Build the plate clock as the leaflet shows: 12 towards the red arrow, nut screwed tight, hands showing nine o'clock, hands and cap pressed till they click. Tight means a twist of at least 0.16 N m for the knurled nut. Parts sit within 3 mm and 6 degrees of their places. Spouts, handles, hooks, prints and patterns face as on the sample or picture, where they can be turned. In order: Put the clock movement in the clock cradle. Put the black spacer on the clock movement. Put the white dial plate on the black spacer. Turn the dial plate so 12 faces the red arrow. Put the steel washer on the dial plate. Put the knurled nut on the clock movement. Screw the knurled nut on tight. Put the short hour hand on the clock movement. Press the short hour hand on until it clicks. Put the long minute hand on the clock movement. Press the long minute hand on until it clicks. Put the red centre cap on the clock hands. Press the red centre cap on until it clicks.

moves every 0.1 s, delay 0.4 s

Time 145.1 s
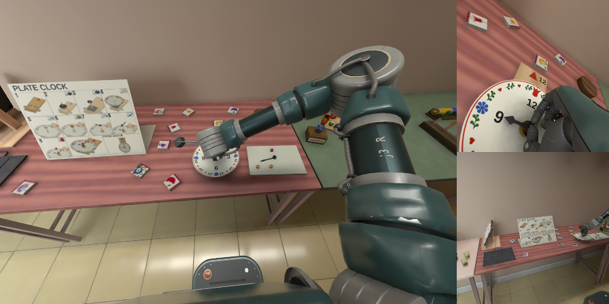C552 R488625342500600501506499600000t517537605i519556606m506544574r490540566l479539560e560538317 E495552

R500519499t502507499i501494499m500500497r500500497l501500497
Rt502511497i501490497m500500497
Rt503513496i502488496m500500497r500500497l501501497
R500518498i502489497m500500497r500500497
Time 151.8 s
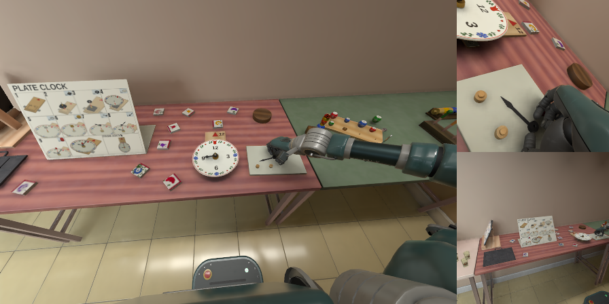C552 R549635346499600500453500588010t517529606i518564608m506544574r490540566l479539560e616553273 E495552

Rt500504500i500495500
hold
Rt500500499i500499499
Rt501503498i501497498m500500497r500500498l500500498
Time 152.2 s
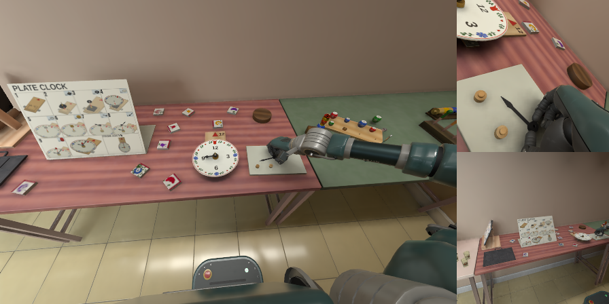C552 R549635346499600500453500588006t517531606i518560608m506544574r490540566l479539560e616553273 E495552

Ri501496498r500500497
R499501498500500499500t501505498m500500497l501500497
R499498498m500500497r500500497
R499495499i501495498m500500497r500500497l501501497
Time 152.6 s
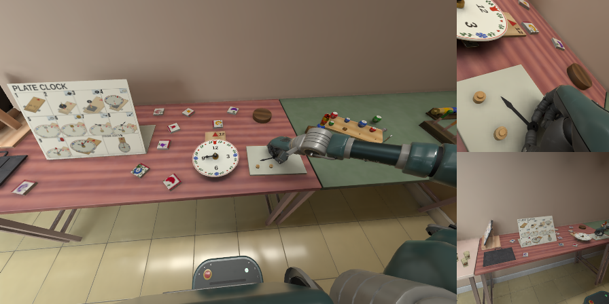C552 R549635346499600500453499588005t517531606i518559607m506544574r490540566l479539559e616553273 E495552

R499492499
R499490499t500503499m500500497r499500497l500500498
R499489499m500500497r499500497l500500498
R499488499
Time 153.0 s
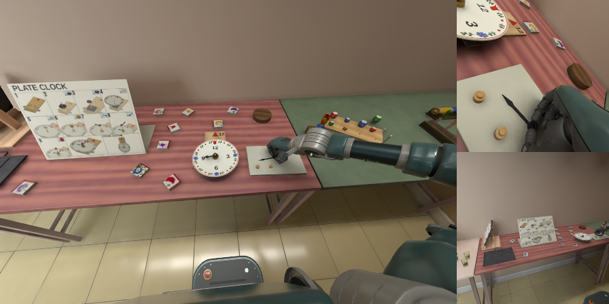C552 R549635346500600500453500588003t518533606i519559608m507544569r491540562l480539556e616553273 E495552

R499491499m500500497r500501497l500501498
hold
hold
Rm500501498r500501499l500501499
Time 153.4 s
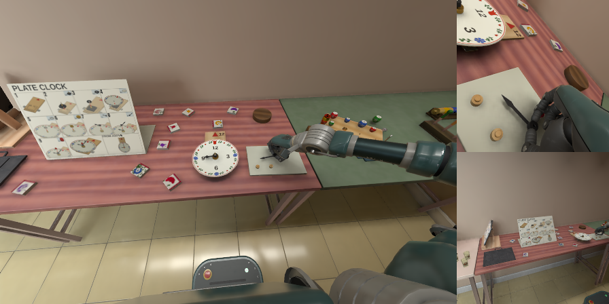C552 R549631346500600500453500588003t518533606i519559608m507544566r490540559l479540553e617552272 E495552

hold
R498493499500504500500
R495482498500512500500r500501499
R489471498500520500500
R483464497501525500500e495490510
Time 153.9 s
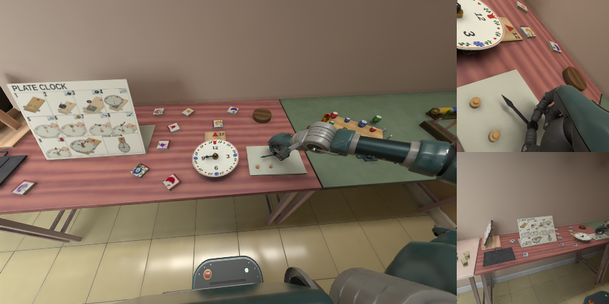C552 R550630346500600500453500588004t518533606i519559608m507545563r490541557l478541551e617551271 E495552

R477464496504527500500e489488519
R471468496508528501500
R467476495510528503500
R464481495511527505500
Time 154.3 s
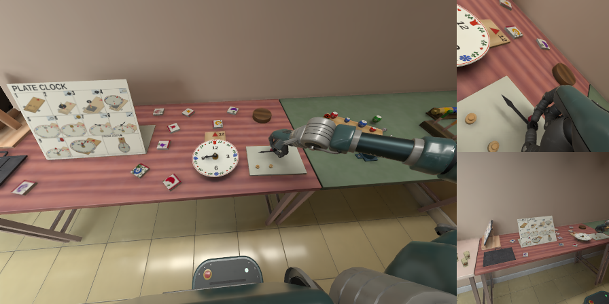C552 R546620345500600501475499597004t518533606i519559608m507545563r490542556l478541551e616550273 E495552

R461487494511527506500
R459491494509528507500
R457495495505528508500
R457498496500528508500
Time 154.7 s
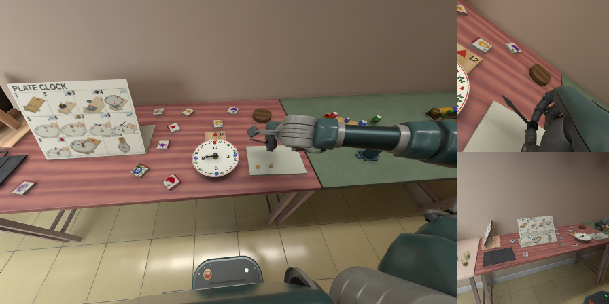C552 R534609345499599514513487598004t518533606i519559608m507545563r490542556l478541551e608546286 E495552

R457500497495528507500e440496539
R458501497490527505500e437487532
R458501498488527503500e437481525
R458503497487527501500e436482519
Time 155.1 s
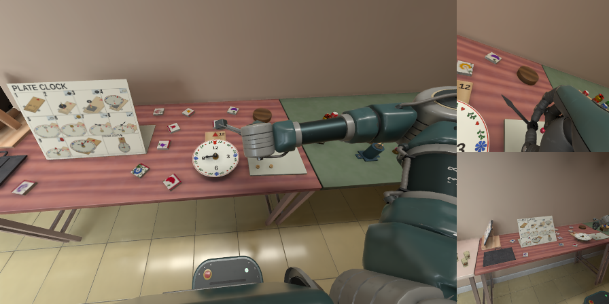C552 R518607343496597523550482585004t518533606i519559608m507545563r490542556l478541551e588547305 E495552

R459507497488527499500e434487514
R460511497490527499500e435491509
R466516497493525499500e445494504
R477518498496521500500e460502502
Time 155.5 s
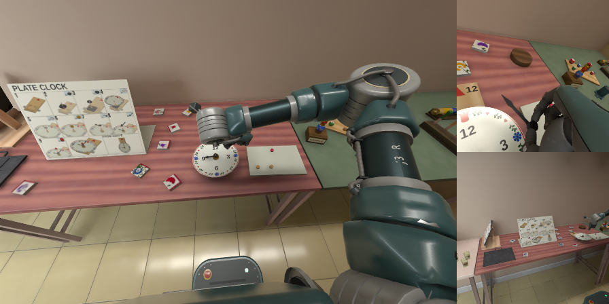C552 R502608342497599510579496561004t518533606i519559608m507545563r490542556l478541551e562541316 E495552

R488515498499514500500
hold
R499502499
hold
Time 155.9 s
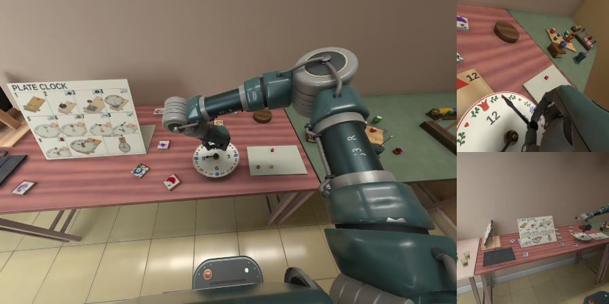C552 R489614341500600500595500531004t518533606i519559608m507545563r490542556l478541551e540539319 E495552

hold
R501507499500498500500
R503513498500496500500
R503514498500496500500
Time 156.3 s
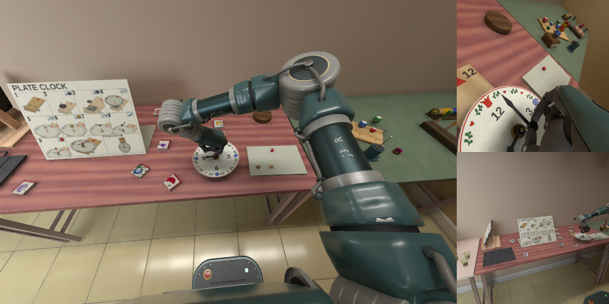C552 R487616341500600500597500526004t518533606i519559608m507545563r490542556l478541551e538540319 E495552

R502509499
R500507499
R499507499
R499508499
R500509499
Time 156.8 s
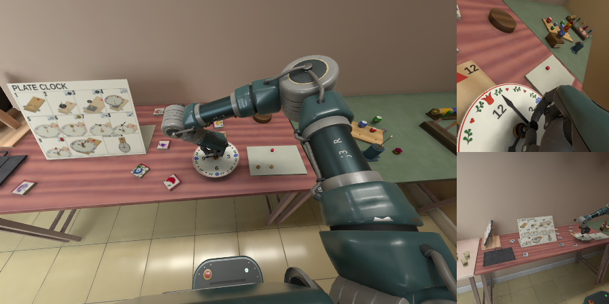C552 R488620341500600500595500530004t518533606i519559608m507545563r490542556l478541551e539542319 E495552

R500505499
hold
hold
Rt500501500i500497499
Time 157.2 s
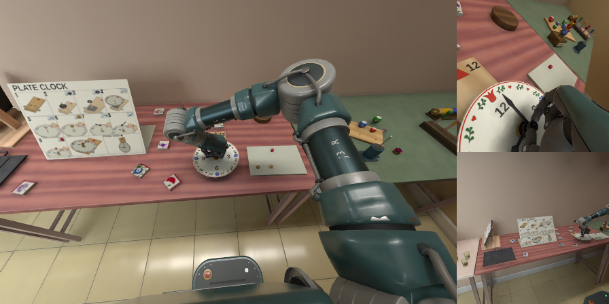C552 R489623341500600500595500530004t518533606i519559608m507545563r490542556l478541551e538544320 E495552

Rt499500500i500499500
Rt500499500i500501500
Rt500498500i500502500
Rt500497500i500503500
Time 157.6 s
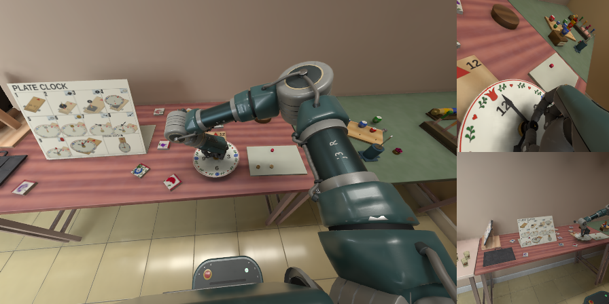C552 R489624341500600500595500530004t518533606i519559608m507545563r490542556l478541551e538545320 E495552

Rt500497501i500503500
Rt499495500i499505500m500499504r500500503l500500502
Rt500498500m500499506r500499504l500499503
Ri499503500r500498507l501498506
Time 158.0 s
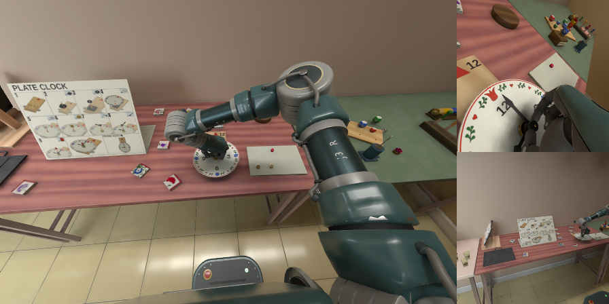C552 R489624341500600500595500530006t518531607i519560608m507545563r490542556l478541551e538545320 E495552

Rt500501499m500500506
R499497499m500500506r500500504l500500503
R498491500r500500502l500500502
R497490500t500505500i500495500m500500503r500500503l500500502
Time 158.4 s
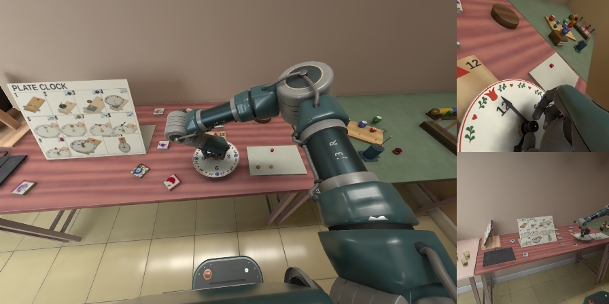C552 R489624341500600500595500530012t518527607i518565608m507544567r490542559l478541553e538545320 E495552

R498493499
hold
Rt500502500i501495500
R499500499
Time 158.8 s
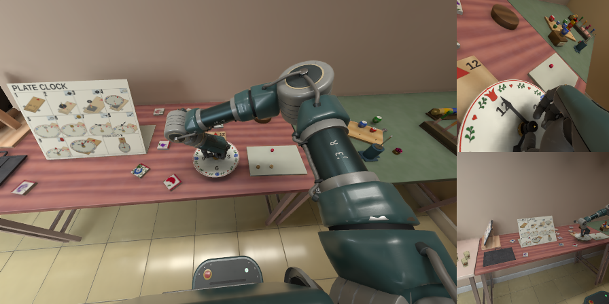C552 R488622341500600500595500530012t518528606i518566608m507544573r490541564l478540558e538543319 E495552

Rt500502500
Rt500503500
Rt500503500
Rt500500499i500498499
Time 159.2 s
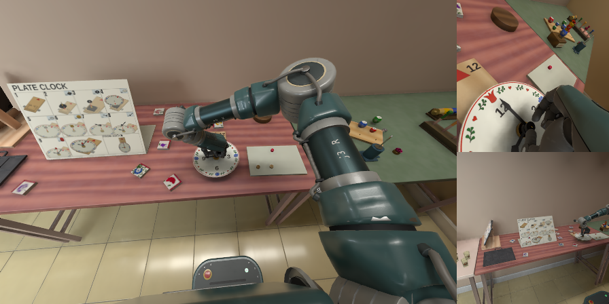C552 R488621341500600500595500530004t518533606i518560608m507543574r490540566l479539559e538543319 E495552

Rt501503497i501494497m500500498r500500498l500500499
R499501499t500499500i500499500m499500500r499500500l500500501
R499503499t500503499i500498499m500500499r500500499l500500499
R499504499t499500502i499504502m500500501r500500501l500500501
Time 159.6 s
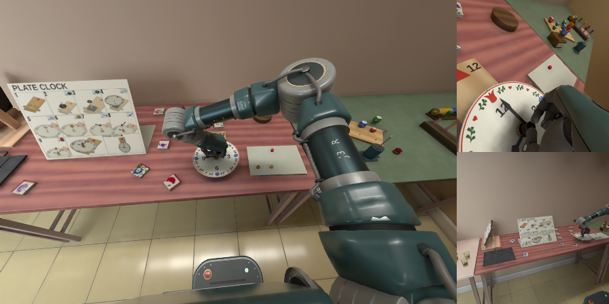C552 R488621341500600500595500530000t518536606i519558608m507544574r490540566l479539559e538543319 E495552

Rm500500501
R499503499i499506504
hold
Ri498506505
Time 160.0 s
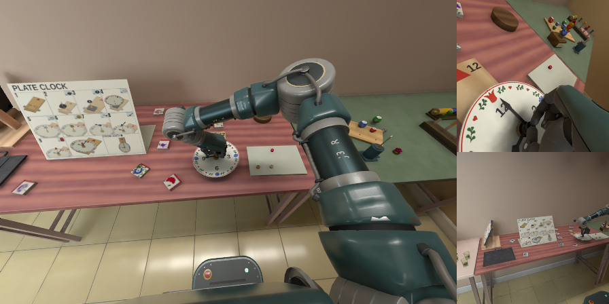C552 R488622341500600500595500530000t518537605i519554605m506543573r490540565l478539559e538543320 E495552

Ri498507506
R500505500500498500500
R500506499500497500500i498508506
R500509499i499504503
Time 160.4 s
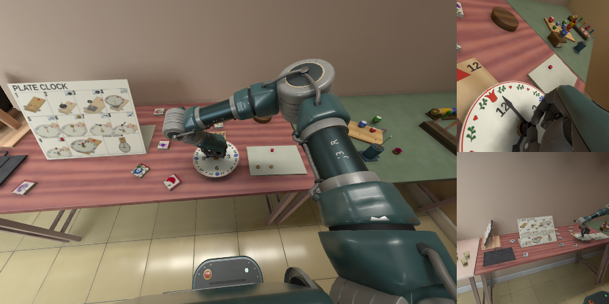C552 R488622341500600500595500530000t517537607i519555605m506543574r490540566l478539560e538543320 E495552

R500511499i499504503
R500511499t501499501
Ri499503503
Rt501502500i500498500m500500499r500500499l501500499
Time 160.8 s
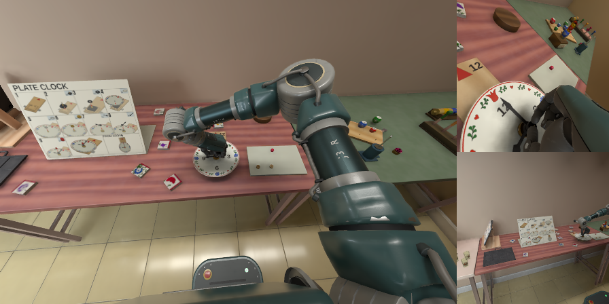C552 R488622341500600501595500533000t517537606i518558608m506543574r490540566l478539560e538544320 E495552

Rt501505498i501495498m500500497r500500497l501500497
R500510499499499500500t501507497i501493497
R499509498i501494499m500500497r500500497
Rm500500497r500500497l501500498
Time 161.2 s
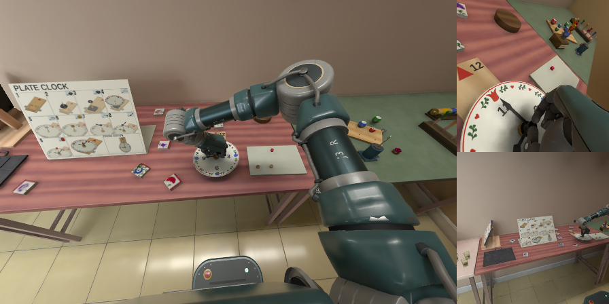C552 R488623342500600501594500533000t517537605i519557606m506543574r490540566l478539560e538544320 E495552

R499508498499502500500m500500497l501500498
R499508498499506500500m500500497r500500497l500500498
R499508498499510500500t501505499m500500497r500500497l500500498
R499508498499510500500
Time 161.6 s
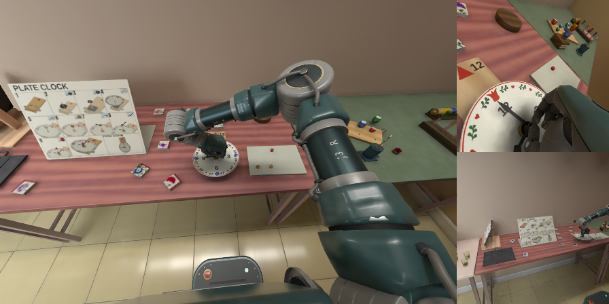C552 R488623342500600501594500533000t517539603i519555604m506544571r490540563l479539557e538544320 E495552

R499508497499508499500i500496500m500500497r500501497l500501498
Rt502504500m500500497l500501498
Ri500497501
Rm500501498r499501499l500501499
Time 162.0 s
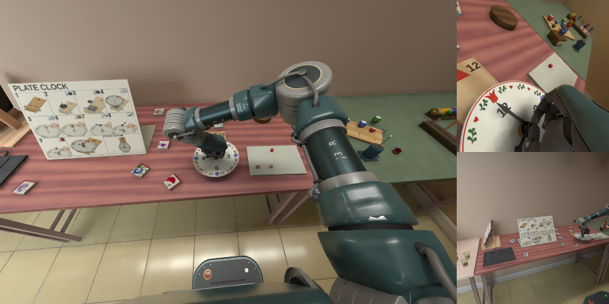C552 R488623342500600500597500525000t517539603i520555604m506544567r490540559l479540554e537545320 E495552

Rl500501499
Rr499501499
R499508497499504500500t501503500r500501499
R499508498499507500500r500502499
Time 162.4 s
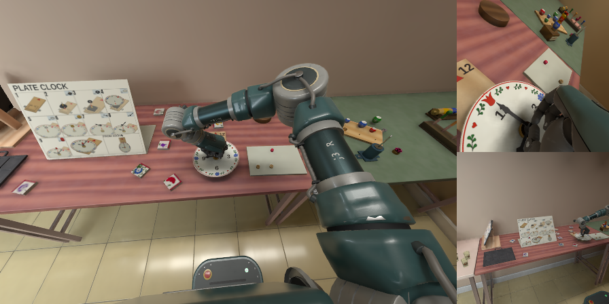C552 R488623342500600500598500520000t517539603i519555604m506544564r491541557l479541552e536546320 E495552

R499508498500509500500
R499508497500508500500
hold
R499508497499502500500i500498501
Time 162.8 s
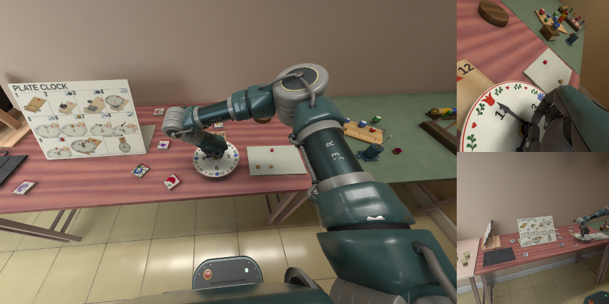C552 R488623342500600500599500517000t517539603i519555604m506545563r490542556l478541551e536546320 E495552

hold
hold
R499511498499498500500
R499513498499496500500
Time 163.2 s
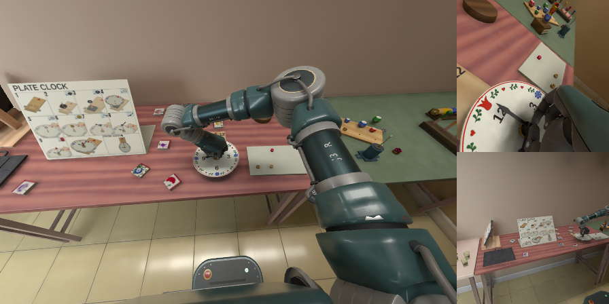C552 R488623342500600501600500508000t517539603i519555604m506545563r490543556l478542551e535547320 E495552

hold
Ri500496501
Rt502505500
Ri501495500
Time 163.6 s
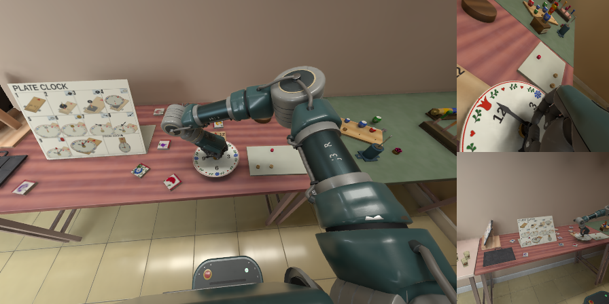C552 R488623342500600500600500509000t517539603i519555604m506545563r490543556l478542551e535547320 E495552

hold
R499515498
R499518498
R499520498
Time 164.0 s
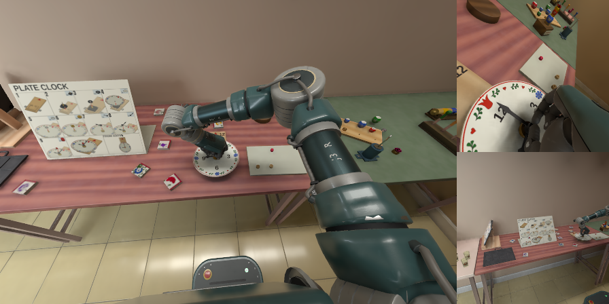C552 R488623342500600500599500511000t517539602i519555604m506545563r490543556l478542551e535547321 E495552

Rt502507499i500494500
Rt502508499i500493500
Rt502509498i501492499
hold
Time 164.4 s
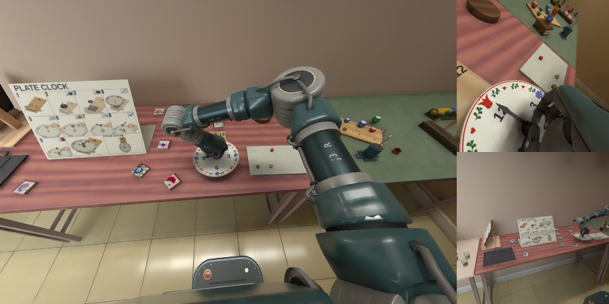C552 R488624342500600501599500511000t517539602i520555603m506545563r490543556l478542551e535547321 E495552

R499517497
R499508498
R500497498t501507499i499493500
R500485499t500502499i499498499
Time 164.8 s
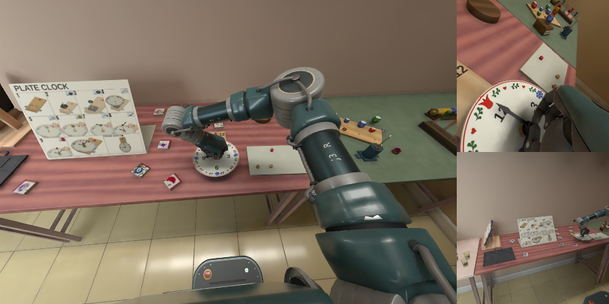C552 R488624342500600501599500511000t517539601i521555602m506545563r490543556l478542551e535547321 E495552

R502474499500499500500t500500498i500500498e505477497
R514464500502498500500t500499498i501501497e516470496
R530464502503496501500t500491503i500509502m500499505r500499502l501498502e533468494
R545474506508496502500t500489503i498511504m500500506r500498506l501498506e545469491
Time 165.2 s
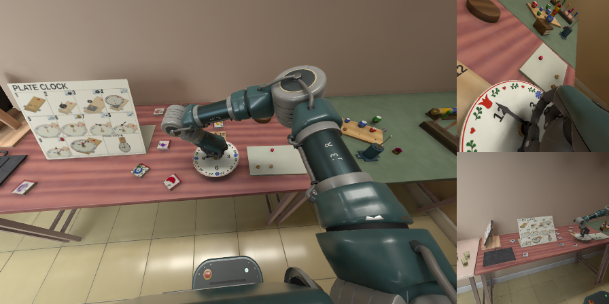C552 R488622341500600499599500511000t517539604i519554605m506545563r490543556l478542551e536546319 E495552

R553484507513495503500t500490504i498510504m500500507r500498504l500499504e551468486
R556493507516495502500t500494502i498506503m500500506r500498506l500499503e553477484
R557497507514495501500m500499505r500499505l500500502e553485482
R556501508508496498500i499501501e548498484
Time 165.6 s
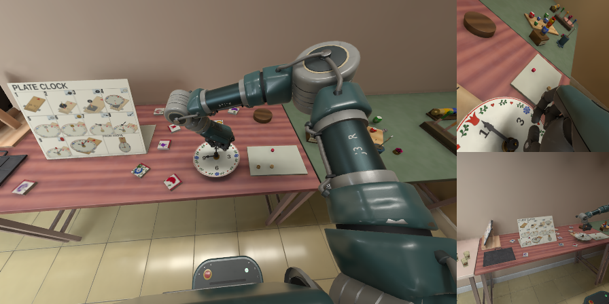C552 R498609343498600505599501515004t517533604i520561604m506544567r490542558l479540553e548533317 E495552

R555504510500496496500m500500502e545507485
R553512511492495495500r500500501l500500502
R551520512486495496500r500500501
R543530510485495497500
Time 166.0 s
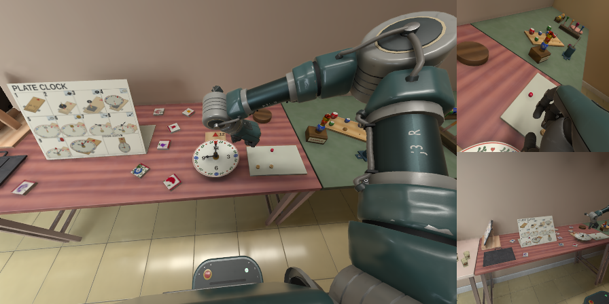C552 R521607347496597522597499522012t517528606i518567607m506543573r490540565l478539557e568526310 E495552

R533536508488496498500l501500501
R520535504493496499500e511523500
R511527502
R504515499
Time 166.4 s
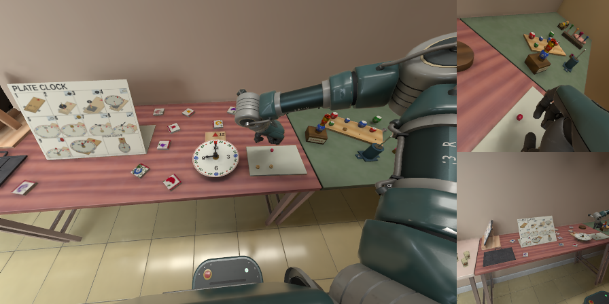C552 R541615351499600506596499529012t517528606i517567608m506544574r490540566l478539559e582531305 E495552

hold
hold
R499499499500499500500
hold
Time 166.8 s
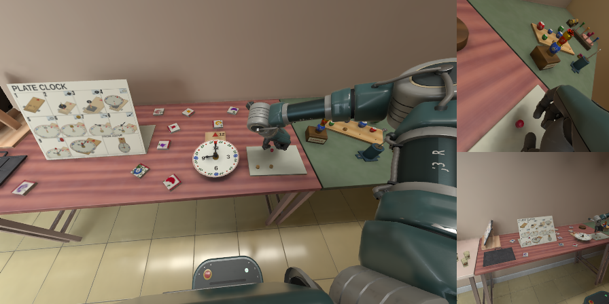C552 R547626352500600500595500533012t517528606i517567608m506544574r490540566l479539559e585538305 E495552

hold
hold
R501509503e501513502
R503517507e502522503
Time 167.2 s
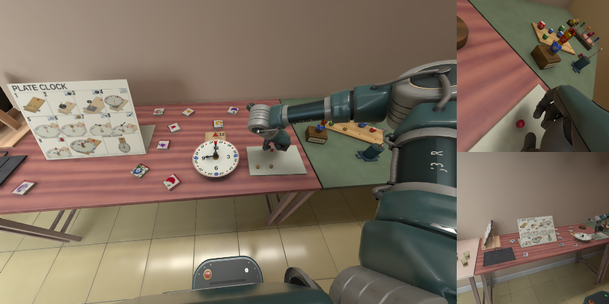C552 R547626352500600500594500533012t517528606i517567608m506544574r490540566l479539559e585538305 E495552

R504522506
R502519503
R499515500
R499511499
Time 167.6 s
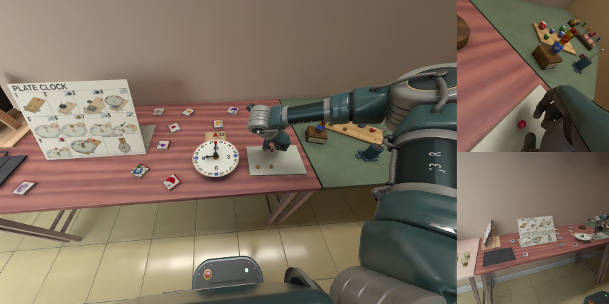C552 R548630353500600499594500533012t517528606i517567608m506544574r490540566l479539559e586542306 E495552

R499505499
Ri500501501
Rt500499501
hold
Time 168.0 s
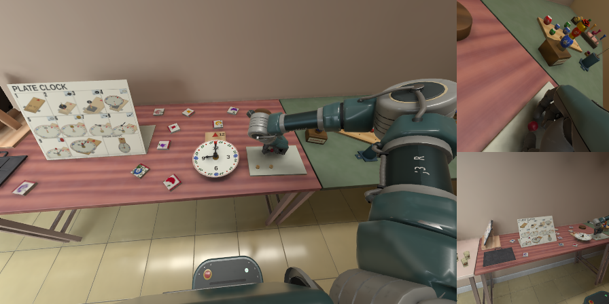C552 R549636354500600500594500533012t517528606i518566607m506544574r490540566l479539559e585547307 E495552

Ri499501502
hold
R499502498
Rt500504501i500497502
R499502498i500496501
hold
Rt500503500i500495501
Rt500503500
Ri500495500
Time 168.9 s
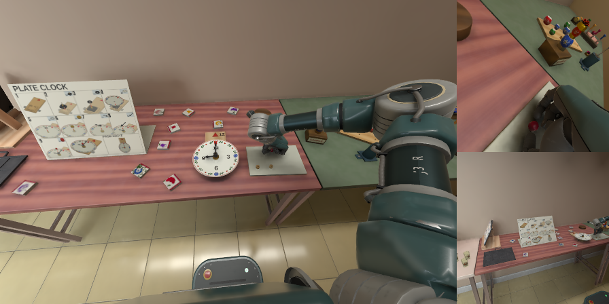C552 R549636355500600500594500533011t517528607i517566607m506544574r490540566l479539559e585547307 E495552

Rt500503499i500495500
hold
Rt500502500i500495500
Rt500502500
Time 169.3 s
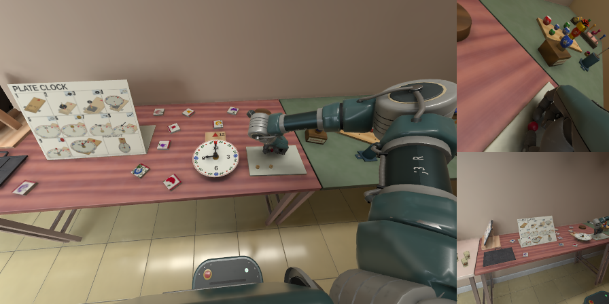C552 R549636355500600500594500533006t517532607i518563608m506544574r490540566l479539559e585546307 E495552

Rt500498500i500499500
Rt501500499i501497499m500500499r500500499l500500499
Rt501502498i501496498m500500497r500500497l500500497
Rt501504498i501495498
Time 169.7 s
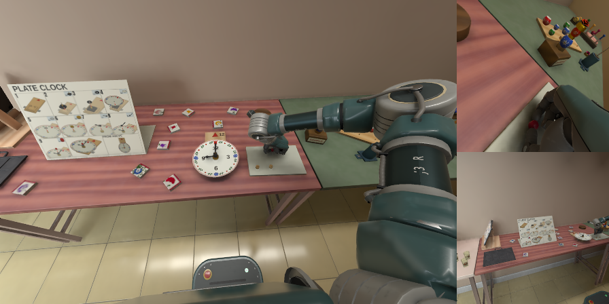C552 R549636355500600500594499533003t517534606i518561608m506544574r490540566l479539559e585546307 E495552

R497500498m500500497r500500497
R498497498t500502499m500500497r500500497l501501498
R498494498m500500497l501501498
R499491499i500496499m500500497r500500497l501501498
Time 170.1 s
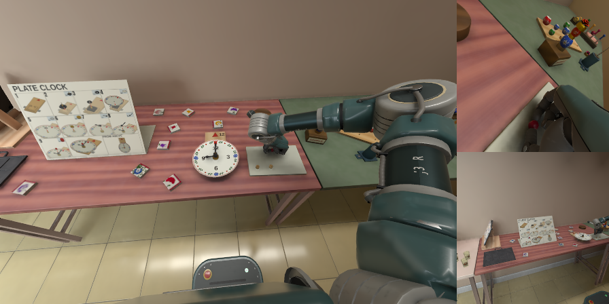C552 R549636355500600500594500533003t518534605i518561607m506544572r490540564l479539558e585547307 E495552

R499489499t500503499m500500497r500500497l500500498
R500487499m500500497l500500498
R500489499t500504499m500500497r500501497l500500498
hold
